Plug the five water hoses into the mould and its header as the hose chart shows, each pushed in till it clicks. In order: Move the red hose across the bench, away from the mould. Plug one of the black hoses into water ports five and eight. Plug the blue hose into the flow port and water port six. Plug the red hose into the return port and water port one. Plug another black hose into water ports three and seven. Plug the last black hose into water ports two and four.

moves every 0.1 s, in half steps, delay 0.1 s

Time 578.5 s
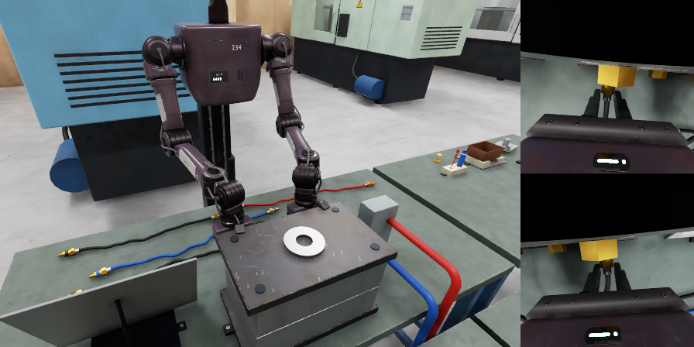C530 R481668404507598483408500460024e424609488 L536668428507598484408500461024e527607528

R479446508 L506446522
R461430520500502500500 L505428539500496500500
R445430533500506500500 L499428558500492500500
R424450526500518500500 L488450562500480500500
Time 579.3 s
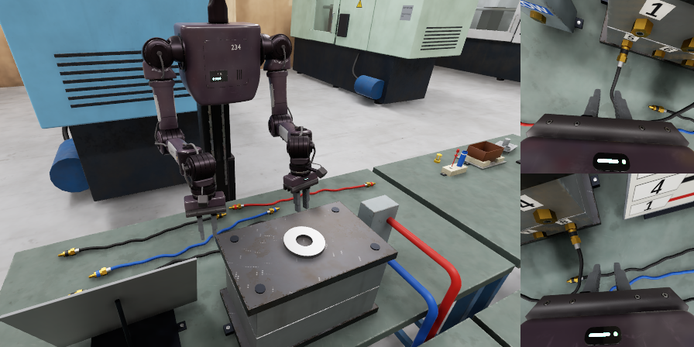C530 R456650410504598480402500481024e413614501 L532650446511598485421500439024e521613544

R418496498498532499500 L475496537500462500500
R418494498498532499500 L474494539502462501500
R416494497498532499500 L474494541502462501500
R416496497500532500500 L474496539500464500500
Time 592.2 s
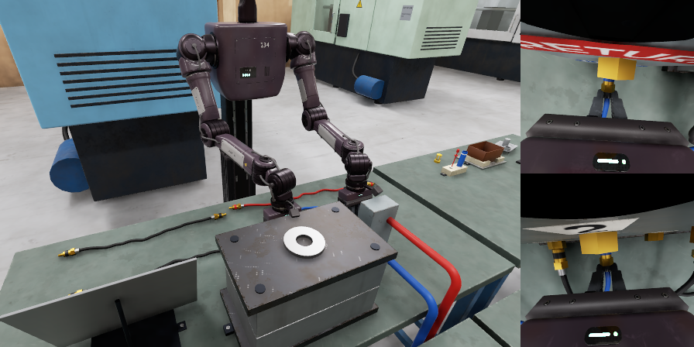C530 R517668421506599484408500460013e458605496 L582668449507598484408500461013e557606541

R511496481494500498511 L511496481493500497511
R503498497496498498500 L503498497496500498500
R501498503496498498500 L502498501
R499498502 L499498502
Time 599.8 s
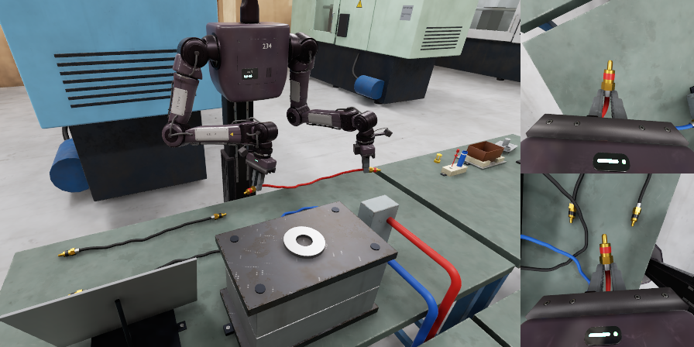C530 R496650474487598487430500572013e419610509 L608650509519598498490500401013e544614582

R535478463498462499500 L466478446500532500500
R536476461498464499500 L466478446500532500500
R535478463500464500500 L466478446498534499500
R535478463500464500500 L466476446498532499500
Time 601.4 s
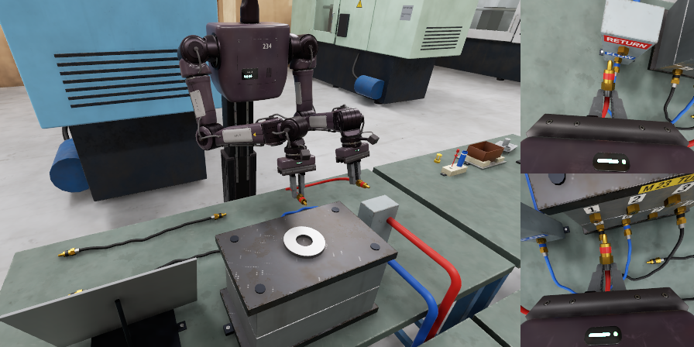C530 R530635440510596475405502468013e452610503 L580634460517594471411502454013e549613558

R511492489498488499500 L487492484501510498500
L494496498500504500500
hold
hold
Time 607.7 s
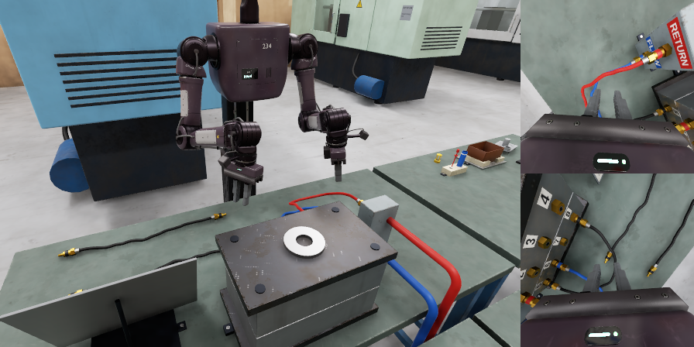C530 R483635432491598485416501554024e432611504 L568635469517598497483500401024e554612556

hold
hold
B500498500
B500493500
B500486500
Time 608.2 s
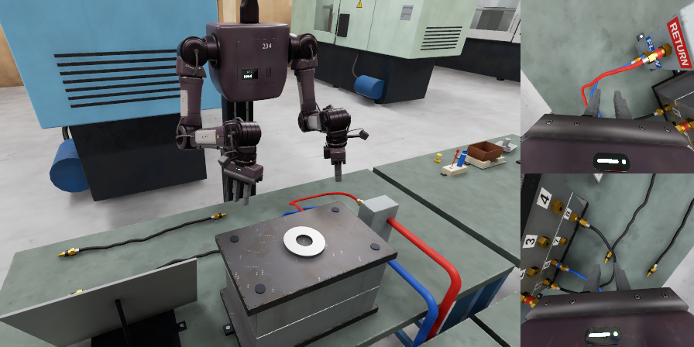C530 R483635432491598485416500554024e432611504 L568635469517598497483500401024e553612556

B500479500
B500472500
B500465500
B500458500
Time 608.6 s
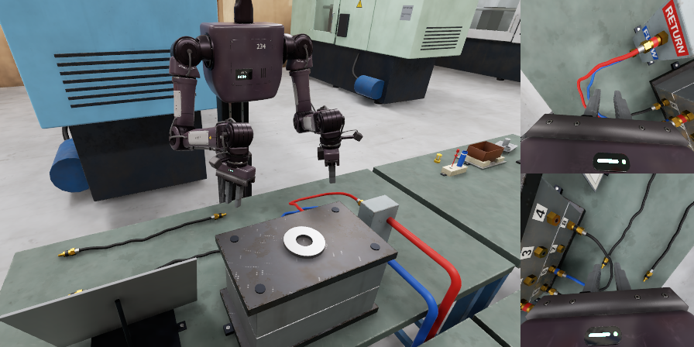C530 R476635429491598485416500554024e424611501 L561635466517599497483500401024e546612552

B500453500
B500449499
B500445499
B500442500
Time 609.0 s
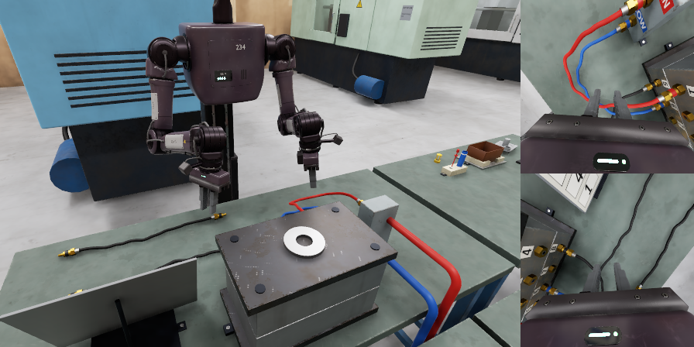C530 R457635421491598485416500554024e406611493 L542635458517599497483500401024e527612544

B500440500
B500438499
L498498504 B500437499
B500437500
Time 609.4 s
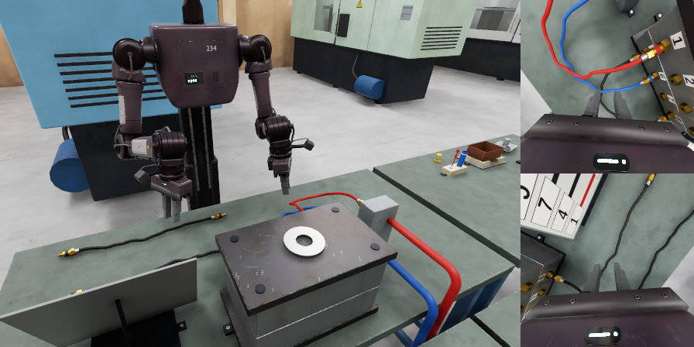C530 R429635409491598485416500554024e375611480 L514635446517598497483500401024e496612531

B500438500
B500439500
B500442499
B500446499
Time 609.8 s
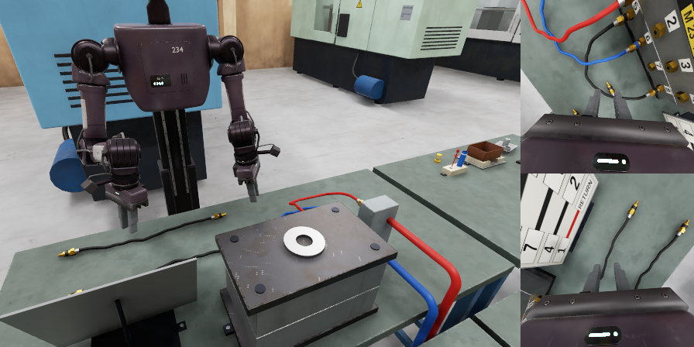C530 R406635399491598485416501554024e356611472 L491635436517598497483500401024e477612523

B500451500
B500455500
B500461500
B500467500
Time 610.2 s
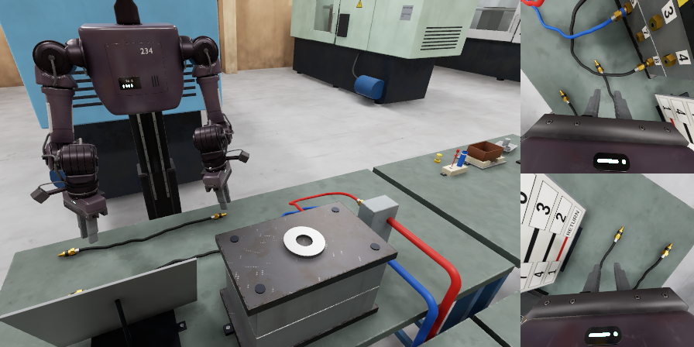C530 R383635390491598485416501554024e331611462 L468635427517598497483500402024e453612513

B500474500
B500480500
B500487500
hold
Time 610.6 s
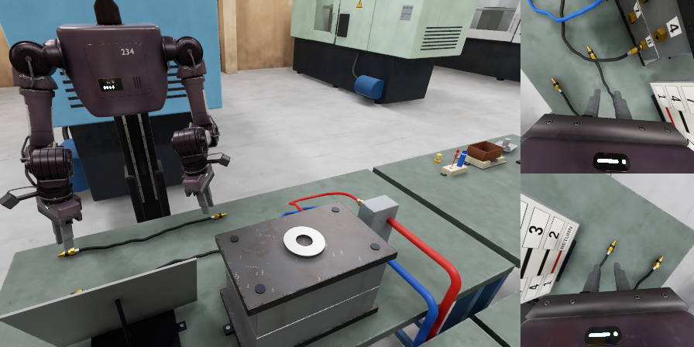C530 R373635385491598485416501554024e323611458 L458635422517598497483500402024e444612509

hold
hold
hold
hold
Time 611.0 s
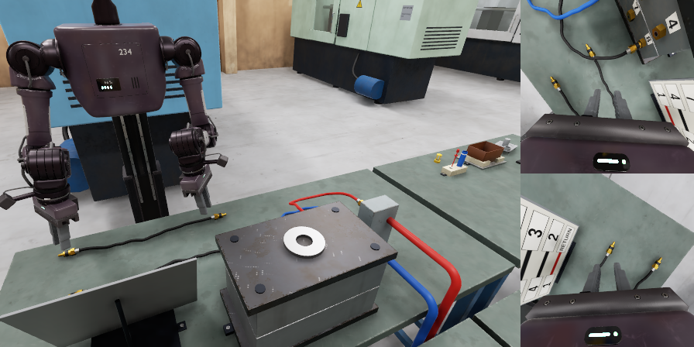C530 R374635385491598485416500554024e323611458 L459635423517599497483500401024e444612509

hold
R497512501500510500500 L496512500500490500500
R501528503500520500500 L495528502500480500500
R505540504500528500500 L497542503500472500500
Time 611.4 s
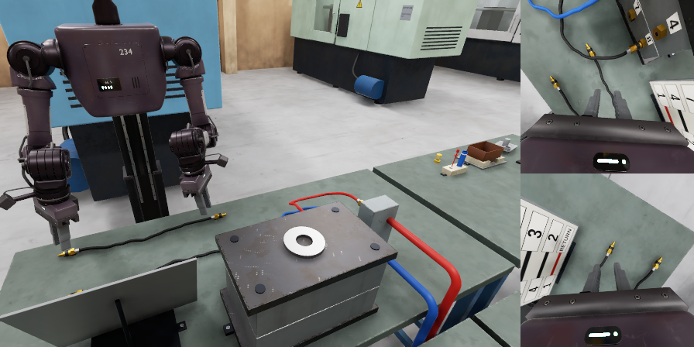C530 R373636385490598485418500557024e323611458 L458636422517598498486500401024e444612509

R506548507499532502500 L495550502500466500500
R507552505499534502500 L496552500500464500500
R505552504500536500500 L494552500498464499500
R505552504498536499500 L491552501498464499500
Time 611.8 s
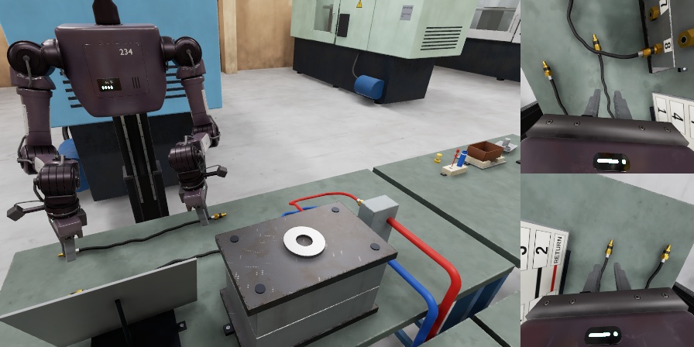C530 R375648386486598489436500577024e323611457 L457648422517598503513500401024e446612510

R506550507498534499500 L493550501500466500500
R506542507500530500500 L493542501500470500500
R503532503500522500500 L495532502500476500500
R501516503500512500500 L497516501
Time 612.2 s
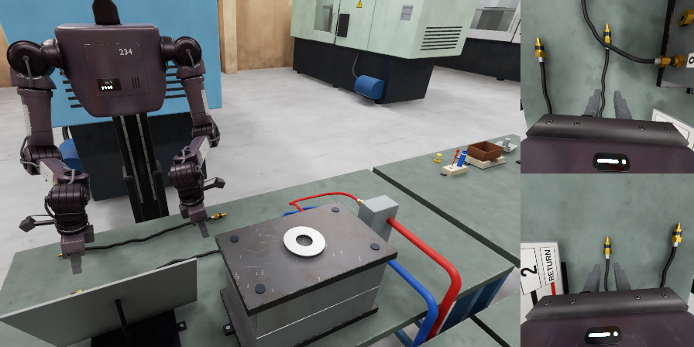C530 R376658386483598492456500590024e325611457 L455658422516598507537500407024e446612508

R501504503
hold
hold
R499522502
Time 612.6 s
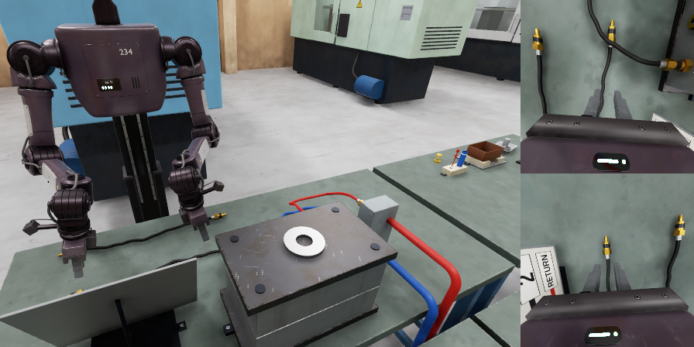C530 R376660386483598493459500591024e326611457 L455660422516598507540500408024e446612508

R497548501 L499500502500498500500
R497570501
R497578501
R498568504
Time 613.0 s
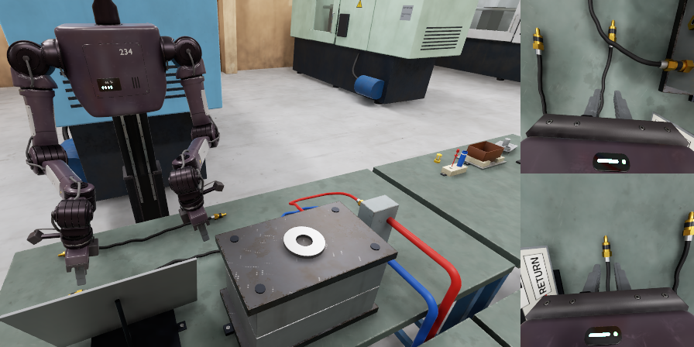C530 R376672386483598493459499591024e330612460 L455660422516598508541500409024e446612508

R499550502
R499530502
R499514502
R499504502
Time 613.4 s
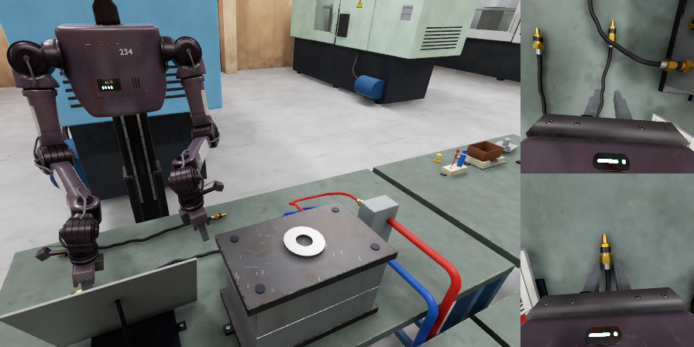C530 R376682386483598493459500591024e332612461 L455660422516598508541500409024e446612508

L499498502
hold
R499498502500502500476
hold
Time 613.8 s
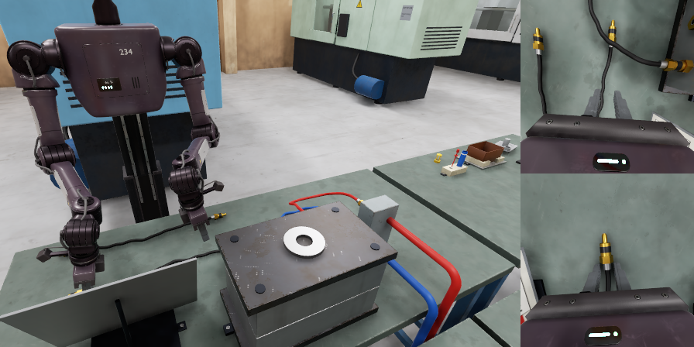C530 R376682386483598493460500592024e333612461 L455660422516598508541500409024e446612508

hold
hold
hold
hold
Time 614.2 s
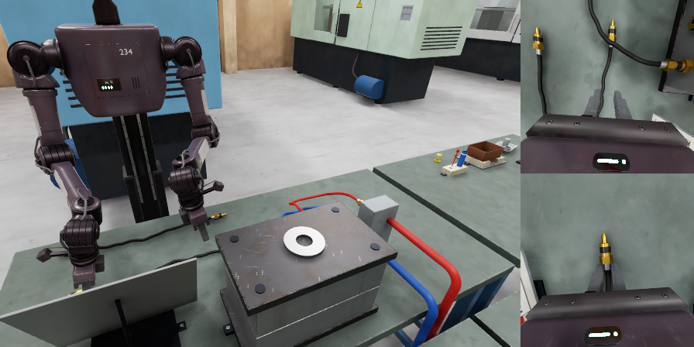C530 R376682386483598493460500592013e333612461 L455660422516598508541500409024e446612508

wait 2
R488482497
R473468491
R451470482
R434480476
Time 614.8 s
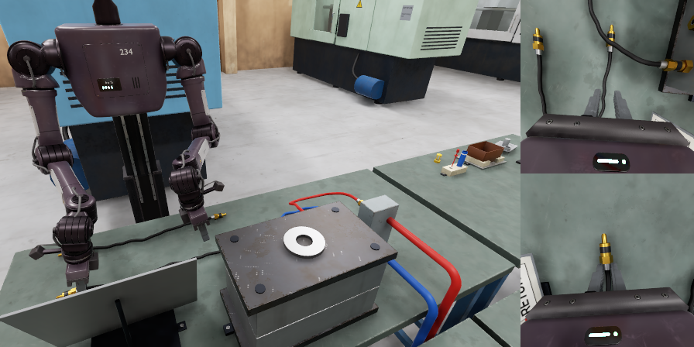C530 R370678384483598493460500592013e329612461 L455660422516598508541500409024e446612508

R426488471
R426494469
R437498475
R453498482
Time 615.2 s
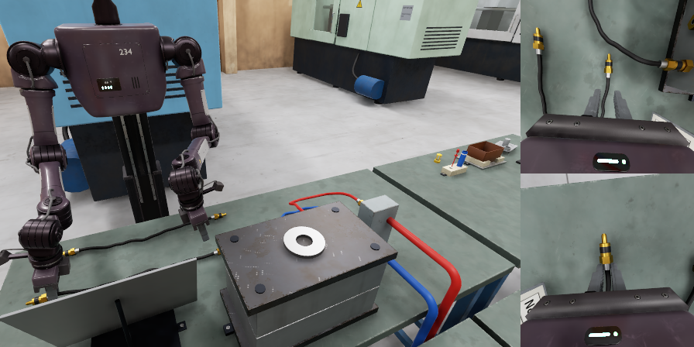C530 R356676378483598493460500592013e326612462 L455660422516598508541500409024e446612508

R475496492
R492496499
hold
hold
hold
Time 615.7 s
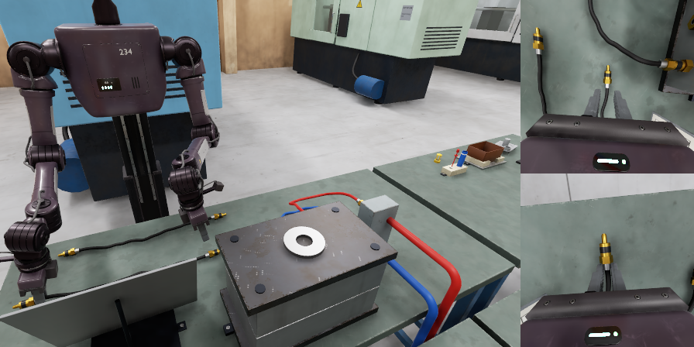C530 R352676376483598493460500592013e325612462 L455660422516598508541500409024e446612508

hold
R501498503
hold
R502498501
hold
R501498503
hold
L499510502
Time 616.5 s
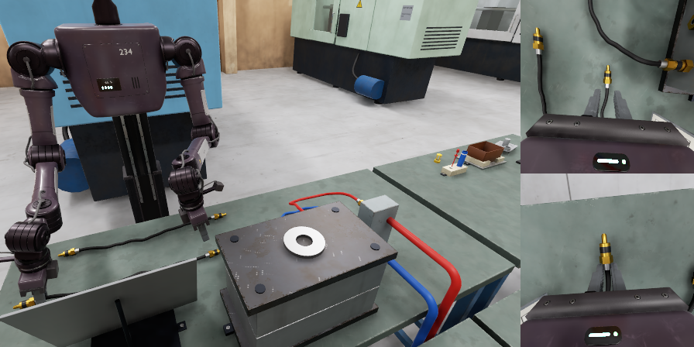C530 R352676376483598493460500592013e325612462 L455660422516598508541500409024e446612508

L497534501498496499500
L494558500497494501500
L494576500499494502500
L496576498500496500500
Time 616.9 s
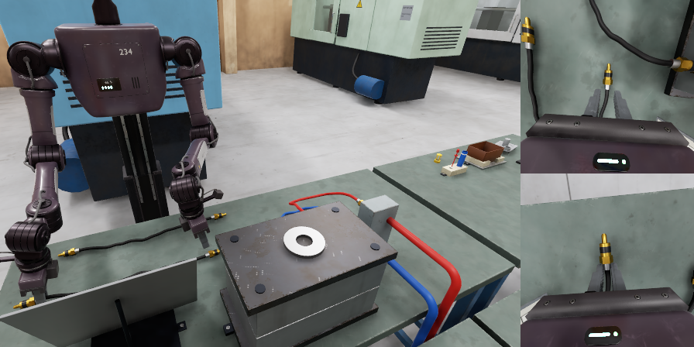C530 R352676376483598493460500592013e325612462 L454669421515599507543500410024e444612508

L498560499
L499540502
L498522504
L500510504
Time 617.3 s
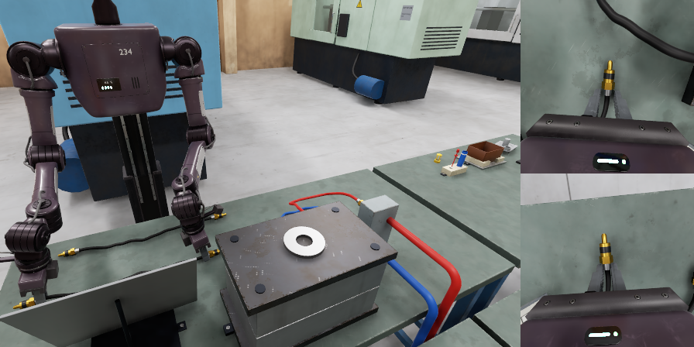C530 R352676376483598493460500592013e325612462 L454681421516598508545500410024e442612506

hold
hold
L500498500500500500476
hold
hold
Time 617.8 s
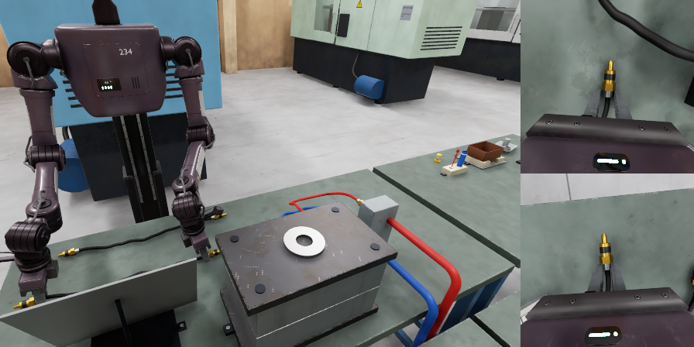C530 R352676376483598493460500592013e325612462 L454682421516598508545500410024e442612506

hold
L500498504
hold
hold
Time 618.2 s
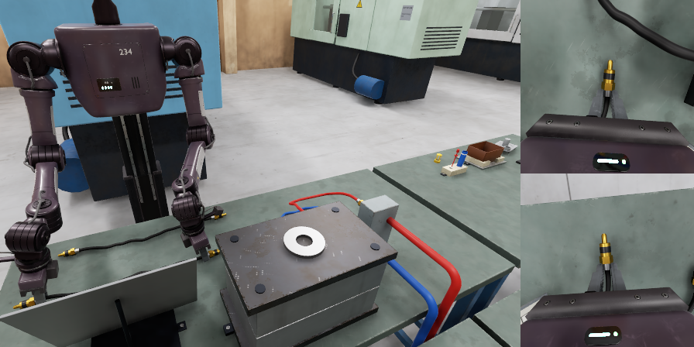C530 R352676376483598493460500592013e325612462 L454682421516598508544500410014e442612506

hold
hold
hold
L502498501
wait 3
R488494497 L488476497
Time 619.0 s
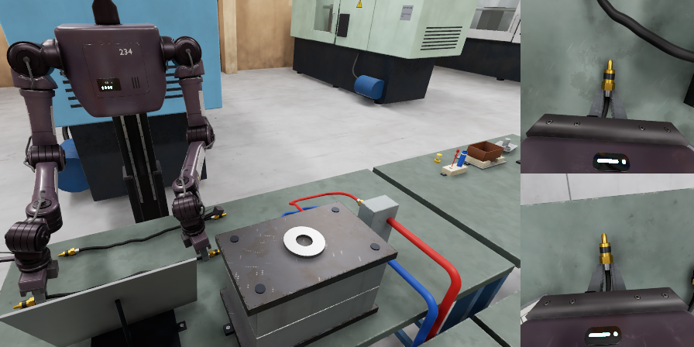C530 R352676376483598493460500592013e325612462 L454682421516598508545500410013e442612506

R473486491 L475452492
R464460487500498500500 L464430487
R464432487 L459416485500502500500
R479410493500496500500 L472404488500506500500
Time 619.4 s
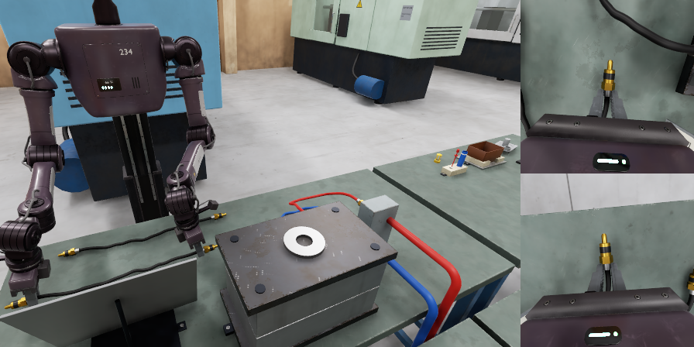C530 R347673374483598493459500591013e323612461 L449673419516598508544500410013e442612505

R497400501499492502500 L488400493500510500500
R515402506499484502500 L493404495500520500500
R524414510500476500500 L491414492500528500500
R528440512500472500500 L487440490502532501500
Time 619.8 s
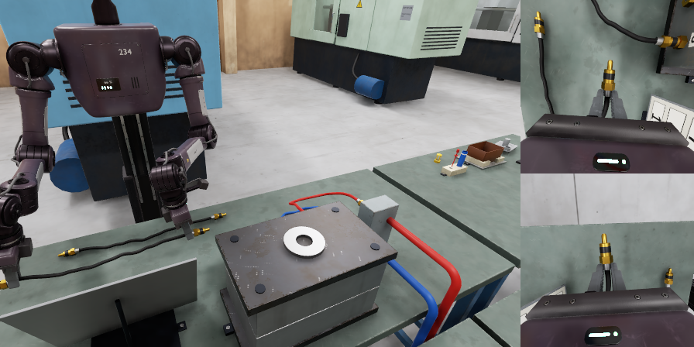C530 R345652373483598491453500588013e318611459 L445652416516598506536499407013e445610502

R528464512500470500500 L486464487500536500500e487498486
R528476510500470500500 L484478487500536500500
R528480512500470500500 L483480489500534500500
R528480512500470500500 L485480489500536500500
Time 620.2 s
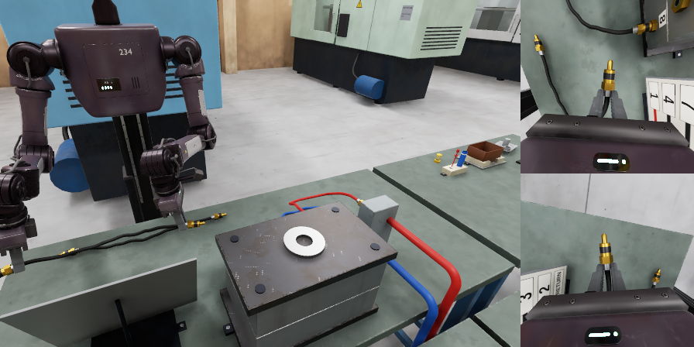C530 R352642375486598487433500574013e318611459 L441642413518598501507500400013e443610499

R529480512498470499500 L485480489500536500500
R529480512496472500500e516504509 L483480489500536500500
R528480512496472500500e514504508 L484480487500536500500
R528482510496470500500 L486482487499534502500
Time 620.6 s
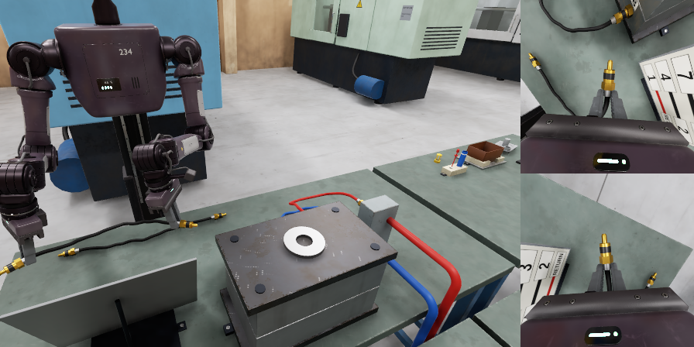C530 R358638377489598483418501557013e321612462 L438638409518598497479500402013e441609497

R528484510494470500500 L483484489499534502500
R528486510493470501500 L483488489498536499500
R528490512493470501500 L483490489498536499500
R529492512493470501500 L484492487499536497500
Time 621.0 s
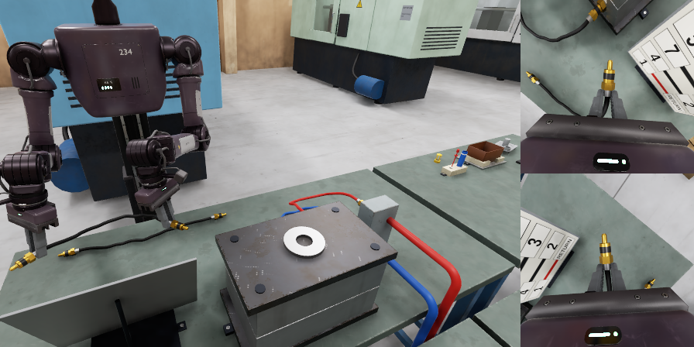C530 R365635379493597476407502536013e321613464 L434635406516598492454500411013e438609496

R530496511494472500500 L486496487499534497500
R528498510493472501500 L486498487497534497500
R528498510493472501500 L485498489496534494500
R528496512493470501500 L485498489496536494500
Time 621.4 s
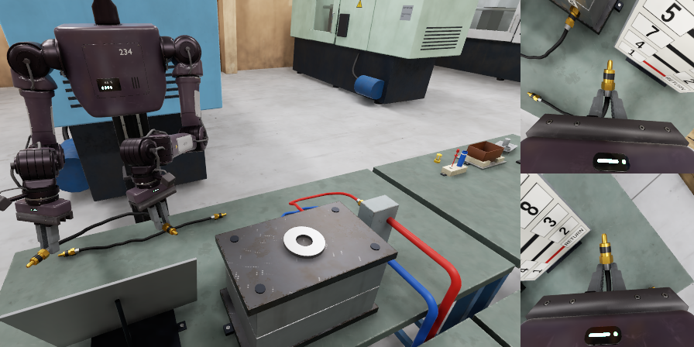C530 R371635381499595470401503514013e322613466 L430635403515598486432500427013e437609495

R528496512492470503500 L486498487496536494500
R528498512494472504500 L484498487498534495500
R528498512494472504500 L483498489498534495500
R524498510497476503500 L487498490499530497500
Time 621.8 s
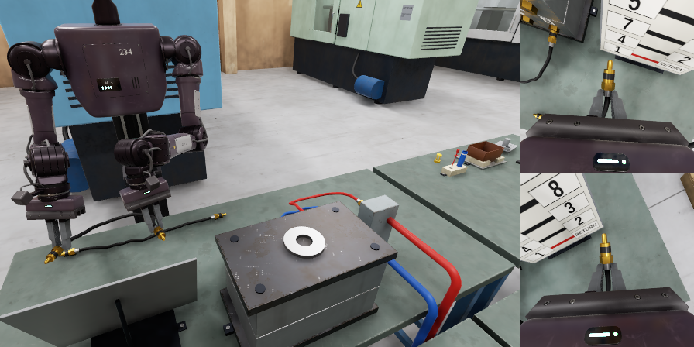C530 R377635382503594466400501492013e322614468 L427635399515597480415503448013e436609495

R518498508497482503500 L490498493498522499500
R511498505497490501500 L494498498498512499500
hold
hold
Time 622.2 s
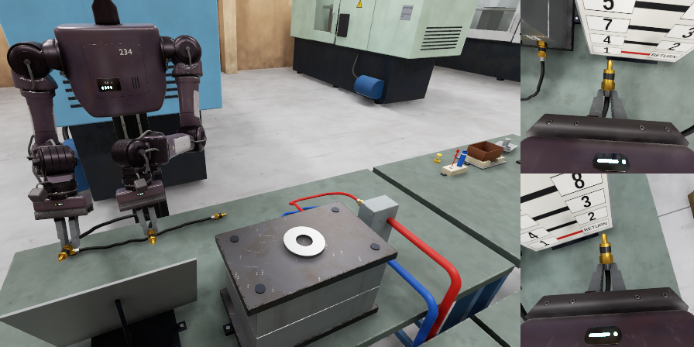C530 R380635383506593465402499481013e322614468 L425635398513596477408503460013e436609494

B500501500
B500506500
B500515500
B500527500
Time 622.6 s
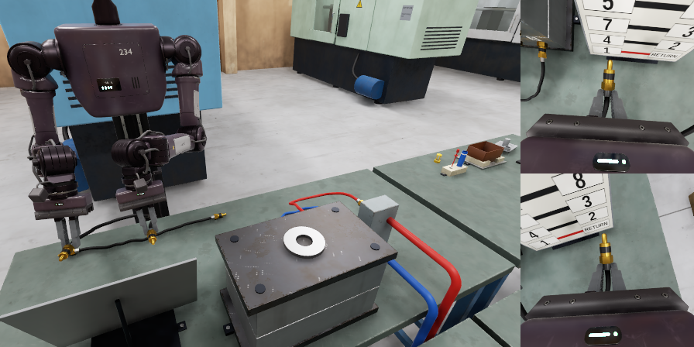C530 R381635383506593465402499480013e323614469 L425635398514596477408504460013e436609495

B500537500
B500546500
B500553501
B500558501
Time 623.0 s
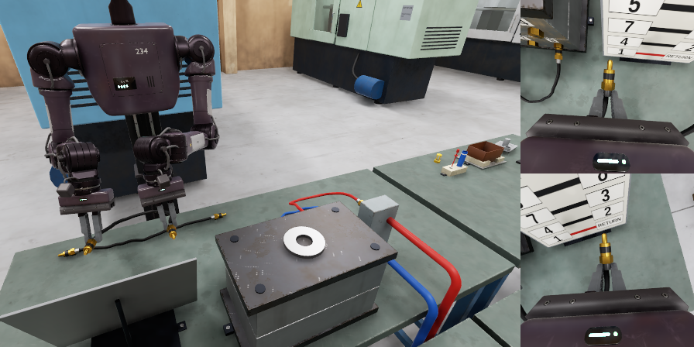C530 R398635391506593465402499480013e342614477 L443635405514596477408504460013e456609504

B500560500
R497498503 B500561500
B500560500
B500557500
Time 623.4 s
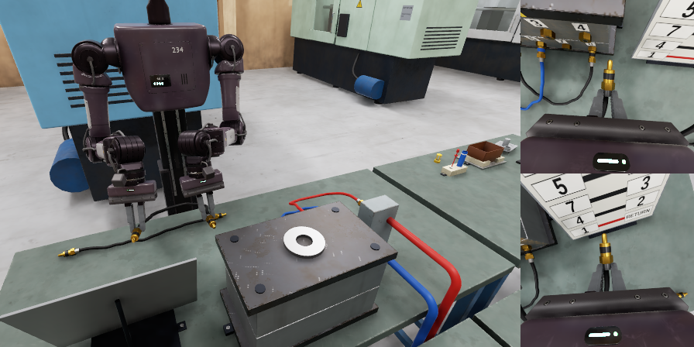C530 R422635401506593465402499480013e367614488 L467635416514596477408503460013e481609514

B500552500
B500546500
B500538500
B499528500
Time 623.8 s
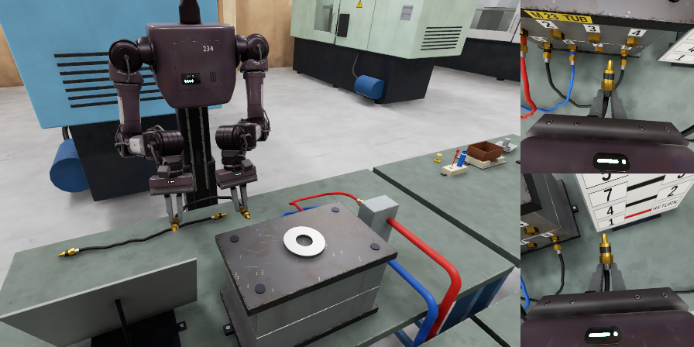C530 R443634410506593465402499480013e386614496 L489635425513596477408503460013e500609522

B499517500
L491496501501500498500
hold
hold
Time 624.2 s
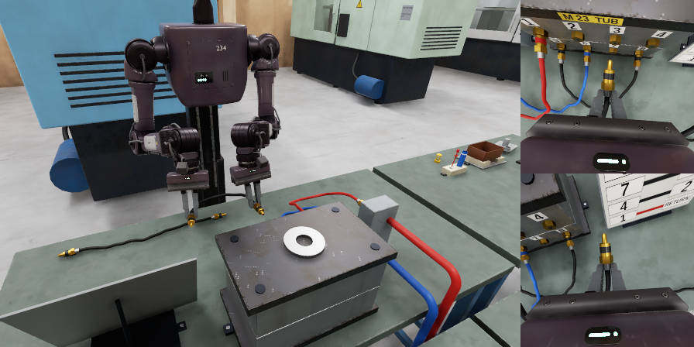C530 R449634413506593464402499480013e390614498 L494635428514596477408503460013e504608523

hold
hold
hold
hold
